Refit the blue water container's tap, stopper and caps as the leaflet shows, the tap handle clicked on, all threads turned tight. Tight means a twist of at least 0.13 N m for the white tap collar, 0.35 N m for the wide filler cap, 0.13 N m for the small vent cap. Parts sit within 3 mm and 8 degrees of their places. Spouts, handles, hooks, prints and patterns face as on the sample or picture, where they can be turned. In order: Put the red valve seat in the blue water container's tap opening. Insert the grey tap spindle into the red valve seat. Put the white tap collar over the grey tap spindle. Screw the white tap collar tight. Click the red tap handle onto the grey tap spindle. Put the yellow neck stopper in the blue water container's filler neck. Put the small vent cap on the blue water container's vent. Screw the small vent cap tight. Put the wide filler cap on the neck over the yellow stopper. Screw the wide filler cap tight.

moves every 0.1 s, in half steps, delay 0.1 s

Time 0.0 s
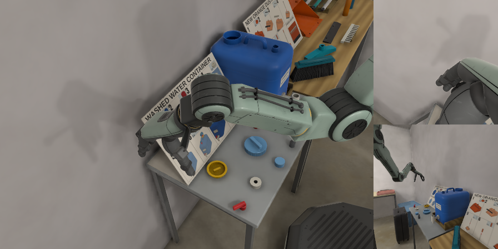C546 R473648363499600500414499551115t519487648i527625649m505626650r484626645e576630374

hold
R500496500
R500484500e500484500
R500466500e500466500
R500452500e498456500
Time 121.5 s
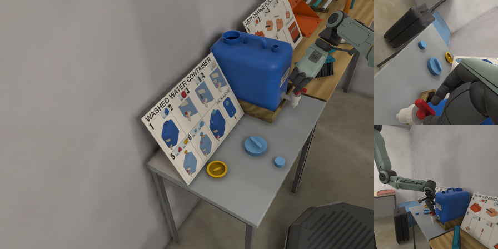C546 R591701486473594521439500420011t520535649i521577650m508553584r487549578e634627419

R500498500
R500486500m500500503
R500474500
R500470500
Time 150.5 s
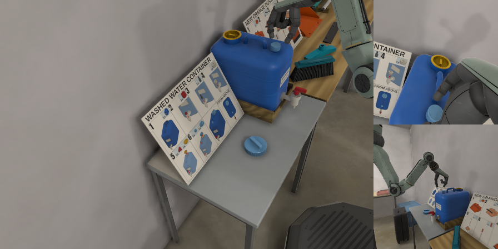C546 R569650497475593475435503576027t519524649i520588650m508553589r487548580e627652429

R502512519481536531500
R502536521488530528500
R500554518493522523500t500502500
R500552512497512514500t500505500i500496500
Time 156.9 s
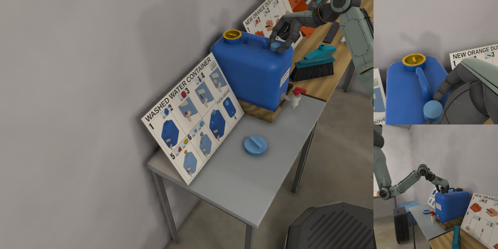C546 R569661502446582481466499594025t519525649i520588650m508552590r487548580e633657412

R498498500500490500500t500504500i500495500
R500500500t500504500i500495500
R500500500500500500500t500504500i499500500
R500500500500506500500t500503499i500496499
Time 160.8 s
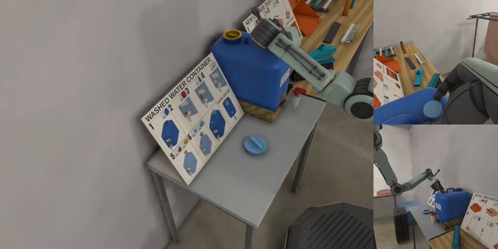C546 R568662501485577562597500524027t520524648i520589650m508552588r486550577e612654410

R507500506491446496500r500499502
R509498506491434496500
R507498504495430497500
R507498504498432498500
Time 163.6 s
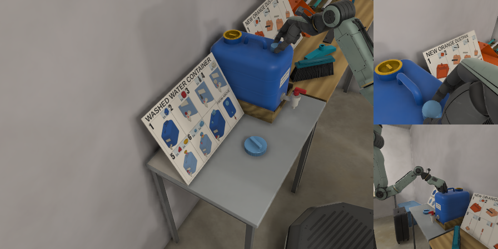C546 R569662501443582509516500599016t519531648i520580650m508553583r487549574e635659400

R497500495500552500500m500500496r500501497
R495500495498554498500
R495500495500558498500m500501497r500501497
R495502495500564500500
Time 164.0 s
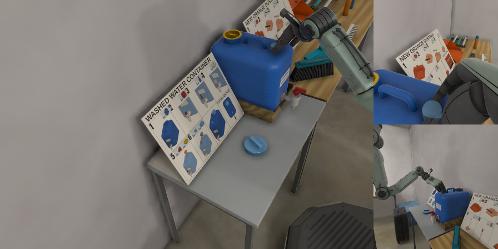C546 R569662501452582531554500584016t519531648i520580650m509553578r487550570e634659398

R493502494500568502500
R491502494504568503500m500500499r500502499
R491502494507568504500
R493502496509558504500
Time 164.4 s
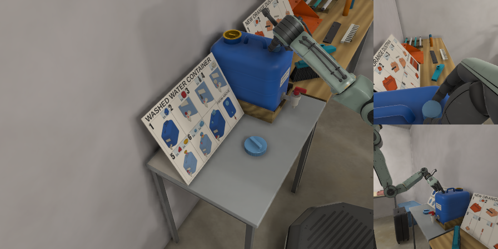C546 R569662501472579554588500547016t519531648i520580650m509554576r487552568e623657405

R494500499506544501500
R498500500502526500500
R500500500500510500500
R500500498500502500500
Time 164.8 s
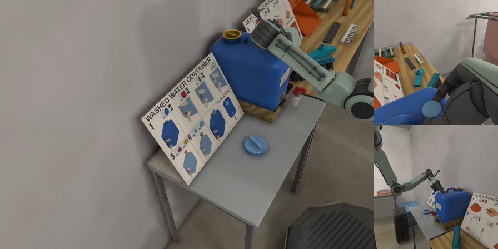C546 R568662501487576563598500520016t519531648i520580650m509554576r487552568e612654410

hold
Rt504521495
hold
Rt503516496i502484496
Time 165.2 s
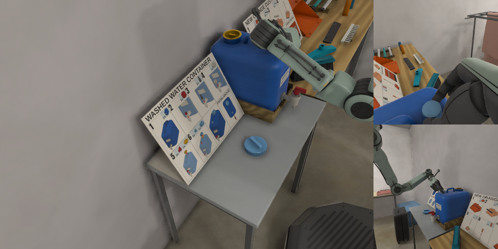C546 R568662500487576563598500520016t520532648i520580650m509554576r487552568e612654410

Rt501505499i501495499
Rt499500500i500501500
Rt499499500
hold
Rt500499500i500500499
Rt500497500i500502500
Rt500494500i499507500m500499504r500498503
Rm500498508r500497507
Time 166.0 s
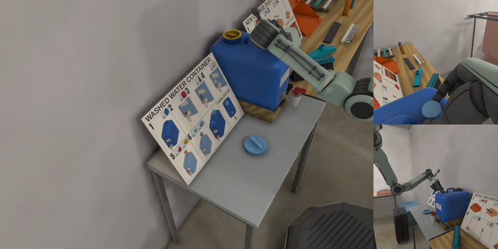C546 R568662500487576563598500520021t519528649i520583650m509554576r487552568e612654410

Rt501497500i500503500m500498509r500497508
Rm499500508r500499507
Rm499501505r500499505
R502500502500498500500m500500503r500500503
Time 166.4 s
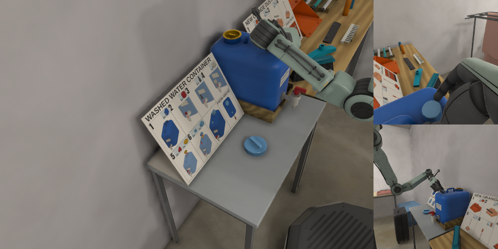C546 R568662500487576563598500520027t520524649i520588650m508551586r487549576e612654410

R502498502498488500500m500501502r500500502
R504498503494474499500
R507500504491456496500
R507500504491440496500
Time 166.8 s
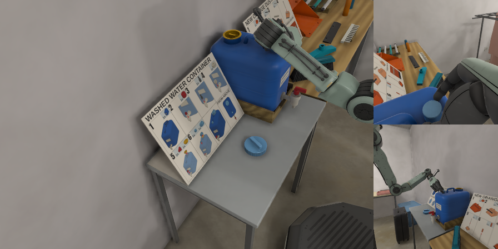C546 R568662501482578560596500530027t520524649i520588650m508552589r487549580e615655409

R507498506493432496500
R507498506496430497500
R507498506498432500500
R505498505500438500500
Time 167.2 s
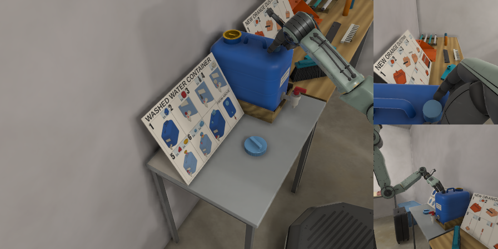C546 R569662501459582540570500571028t520524649i520588650m508553589r487549580e628658402

R503498507502442500500
R503500507502446500500
R503500507502448502500
R503500507500448502500
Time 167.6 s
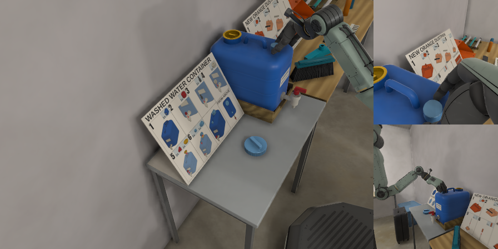C546 R569662501446582518532500595028t520524649i520588650m508553589r487549580e635659398

R503500507500448500500
R500500508500446500500
R500500508500444502500
R500500508500442502500t500502500i500498500
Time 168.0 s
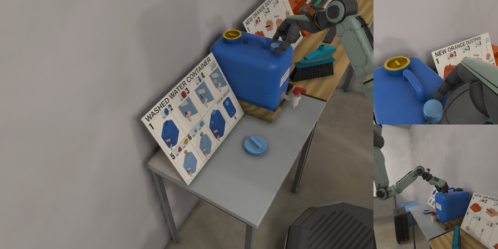C546 R569662502443582495492500600028t520524649i520588650m508553589r487549580e634659404

R501498506500452500500t500505500i500495500
R499498504500466500500i500495500
R498498502500482500500t500504500i500495500
Rt499504500i500494500
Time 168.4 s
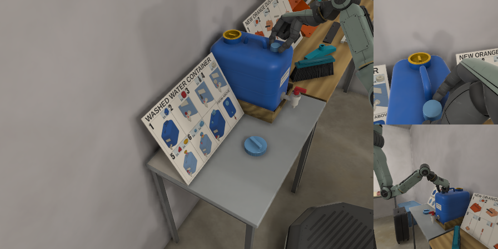C546 R569662502448582476458500591022t520528649i520585650m508553589r487549580e633656416

Rt499504500i500494500
R500502498500502500500t500504500i500500499
R502502498500512500500t501504499i501494498
R500500498500526500500t501512497i502486496m500500497r500500497
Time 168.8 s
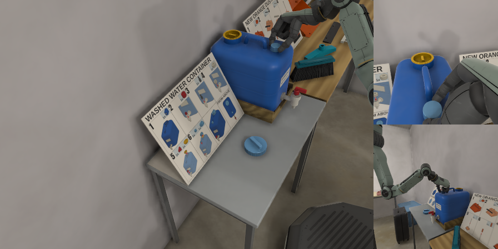C546 R569662502448582475456500590017t519531649i520582650m508553589r487549580e633656417

R501500494500544500500t502519494i503478494m500500496r500500496
R500500492500556500500t502521494i503478494m500500496
R500500492500558500500i503479494m500500496r500500497
R500500492500556500500m500500496r500500497
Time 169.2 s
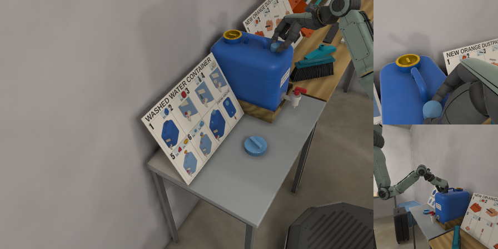C546 R569662502443582494490500600015t519532648i520579650m508553585r487549576e634659403

R499500494500554500500m500500496r500500497
R497500493500552500500m500500496r500501497
R497500493500552498500t503521494m500500496r500501497
R497500495500552498500
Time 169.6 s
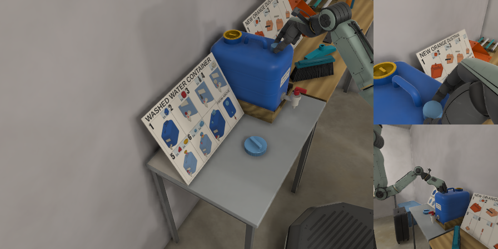C546 R569662502444582514526501597015t519532648i520579650m508553580r487549572e635659398

R495500495500556500500m500501497r500501497
R495500495500560500500
R493500494500566500500
R491502496502568500500t504520494m500500499r500501499
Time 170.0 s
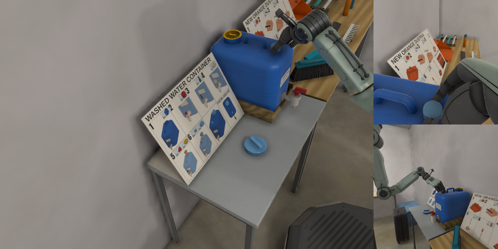C546 R569662501456582537564500577016t519532648i520579650m508554576r487550569e631659400

R491502496505568503500
R493500494509566506500
R495500497509552504500
R496500499504536501500
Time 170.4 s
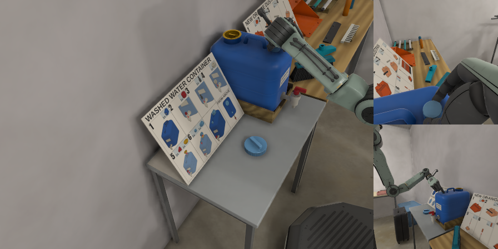C546 R569662501478578559593500536016t519532648i520579650m508554576r487551568e617656408

R498500500500518500500
R500498500
hold
hold
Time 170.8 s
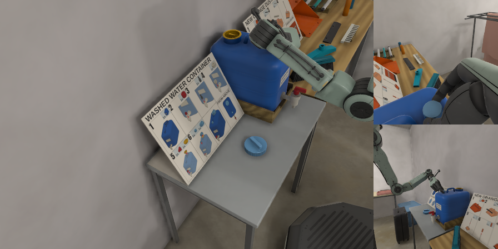C546 R568662501488576563598499520016t519532648i520579650m508554576r487551568e612654411

Rt502516496i502485496
Rt501505499i501495499
Rt500499500i500501500
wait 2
Rt501500500i500501500
Rt501498500i500503500
Rt500494500i499507500m500499504r500499503
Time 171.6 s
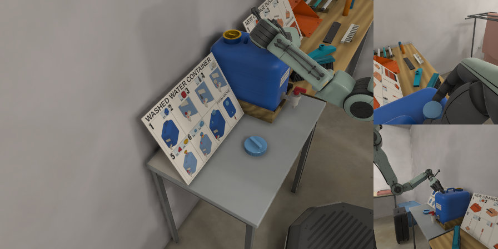C546 R568662501488577563598499520020t519529648i520582650m508554576r487551568e612654411

Rt500494500m500499507r500498507
Rt500497500m500500507r500497508
R500500500500498500500m500500507r500499507
R502500500498488500500m500500506r500500505
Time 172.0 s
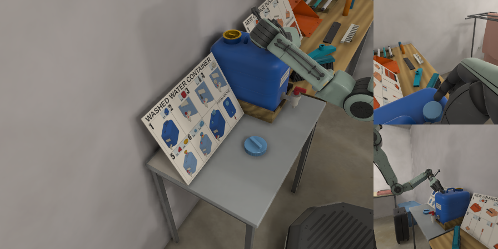C546 R568662501487577563598499520028t519524648i519588650m508553583r487548575e612654411

R504500501496476499500m500499505r500500503
R505500503492456498500m500500503
R507498506489440496500
R509498506493432494500
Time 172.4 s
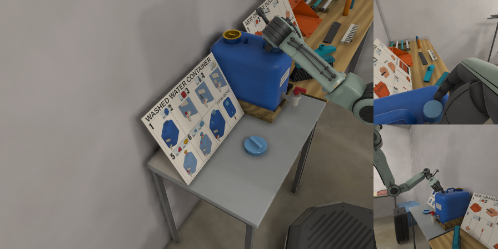C546 R568662501473580554590500544027t519524648i519589650m508552589r487548579e618656408

R507498506496430497500
R507500506498434500500
R505500505500438500500m500500501
R503500505502442500500
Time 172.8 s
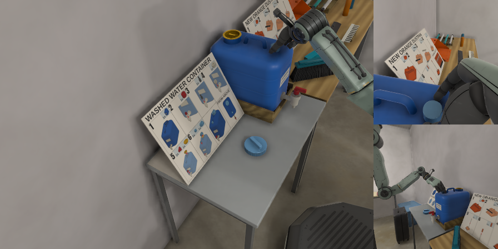C546 R569663502453582532557500582027t519524648i519589650m508553589r487548579e631659401

R503498505502446500500
R503498507500450498500
R503500507499450496500
R500498508499448494500
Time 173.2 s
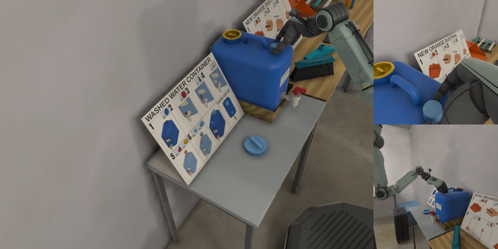C546 R569662502446583511519500598027t519524648i519589650m508552590r487548579e635659399

R498496508500450492500t500501500i500498500
R499498506500458492500t500504500i500495500
R499500504501468494500
R500500500500484498500t500504500i500495500
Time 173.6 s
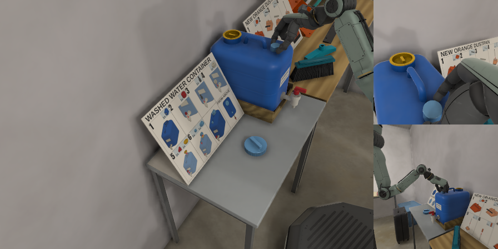C546 R569662502450586492485500599024t519526648i519586650m508552590r487548579e633658407

R500498498500496500500i501495500
R500498500t500503500i501495500
R500500500500502500500i500499500
R500500500500512502500t500499501
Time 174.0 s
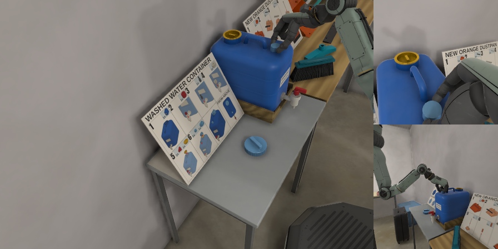C546 R569662502451586490480500598018t519529648i520581650m508552590r487548579e632658409

R502502498499522506500t501506499i501492498m500500499r500500499
R503502495500536510500t501515497i502483496m500499496r500500497
R502502492500548510500t502521494i503478493r500500496
R500502492500550508500i503480494m500500496
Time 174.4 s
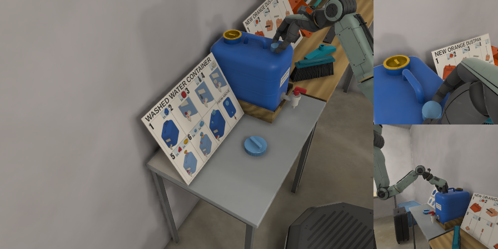C546 R569662502445584501502500600016t519530649i520579650m508552587r487548577e634659404

R497502493501550504500t502521494i503479494m500500496r500500497
R497500495502550500500m500500496r500500497
R497500495500548500500t503521495m500500496r500500497
R496500497500540500500m500500496r500501497
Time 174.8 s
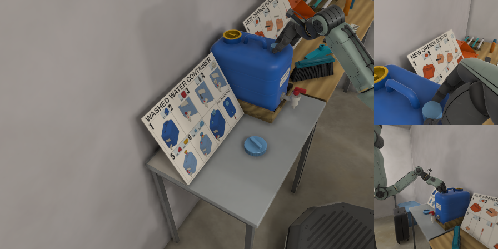C546 R569662502447582523539500592015t518531648i520579650m508552582r487548573e635659398

R498500498500530500500
R500500500500516500500t505521495m500500497r500501497
R500500500500506500500
Rm500501498r500501498
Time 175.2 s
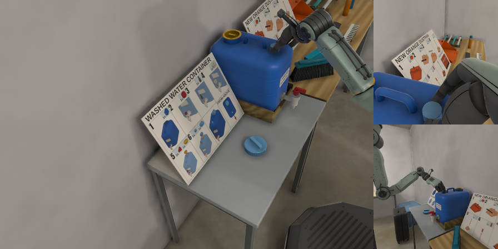C546 R569662502452581532555500584015t517531648i520578650m509552578r487550570e633659399

hold
Rm500502499r500502499
hold
R500502502
hold
Rt506521495
hold
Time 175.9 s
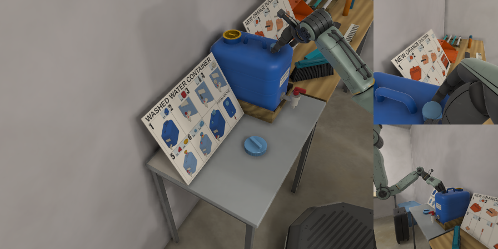C546 R569662502452581532555500584017t517530648i520578650m509554576r487552568e633659399

hold
R500502500500512500500
R498502500498526500500
R495502497498542500500
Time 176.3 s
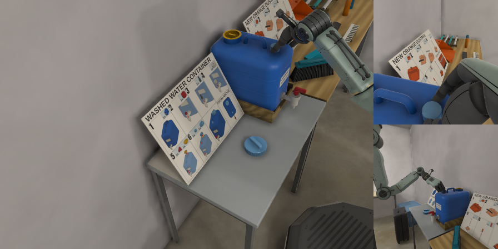C546 R569662502454581535560500580017t518530648i520578650m509554576r487552568e632659399

R495502497500554500500
R495502497502546500500t507521495
R494502499502532500500
R496502501502518500500
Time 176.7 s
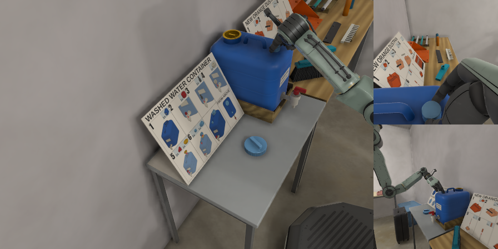C546 R569662501467581548582500557016t516531648i520579650m509554576r487552568e625658404

hold
Rt510520495
hold
Rt508515497i502484495
Rt503505500i501494499
Rt500499500i500501500
hold
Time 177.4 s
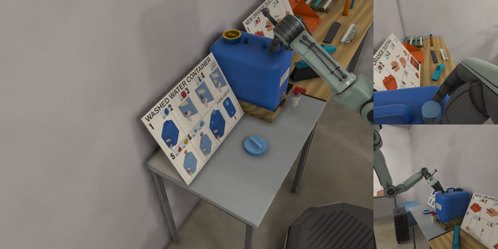C546 R569662501469581550585500553017t515531648i520579650m509554576r487552568e622657405

Rt500500499
Rt501500500i500501500
Rt500498500i499503500
Rt502493500i499508499m500499504r500499503
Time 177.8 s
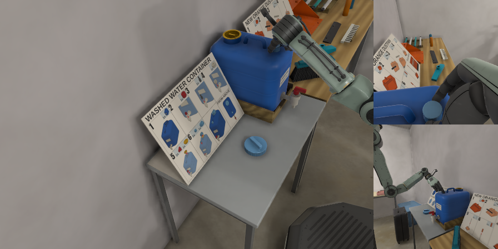C546 R569662501469581551585500552019t515529648i520581650m509554576r487552568e622657405

Rt503492501i499508500m500499507r500499506
Rt503495501i500505500m499500507r500499506
Rt502499501m499500507r500499506
Rt501502500m500499506r500498505
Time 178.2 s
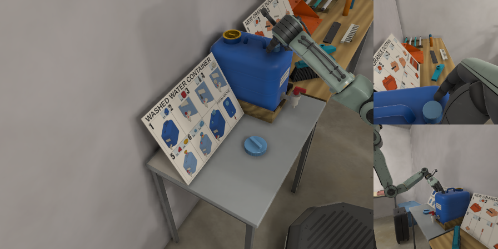C546 R569662501469581551585500552031t518521649i519589650m508553583r487551573e622657406

R500498500t501502500r500498505
R500488500t501501500m500500502
R500472500498498500500t501499500i500501500m500500502
R497452493496488497500t501495500i500505500
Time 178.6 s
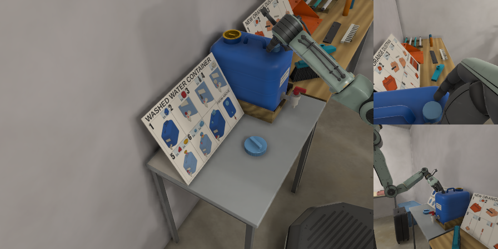C546 R569661501469581551585500552028t519523649i520589650m508552588r487548579e622657406

R493440484495474495500t500492500i500508500
R491452476493462492500t500490500i500510500
R490472471492454490500t500489500i500510500
R490488471492450488500t500489500i500511500
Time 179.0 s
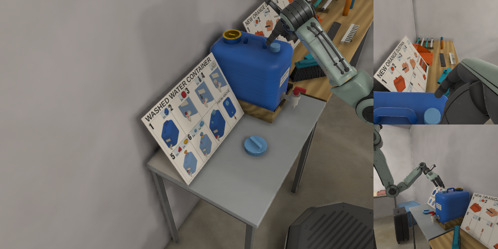C546 R567650497463584539571499570043t519514649i520599650m508552590r487548580e622657407

R487496473494450489500t500489500i500511500
R485502472494450489500t500489500i500511500
R486506470495450487500t500492500
R486510470497450487500
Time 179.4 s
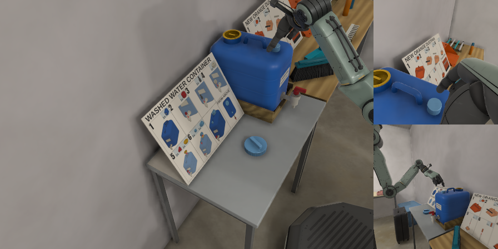C546 R564650491460589522544498590062t519501649i520612650m508552590r487548580e625658405

R486512470499452487500
R486514470501452486500
R486514470501450486500
R486518470500450488500
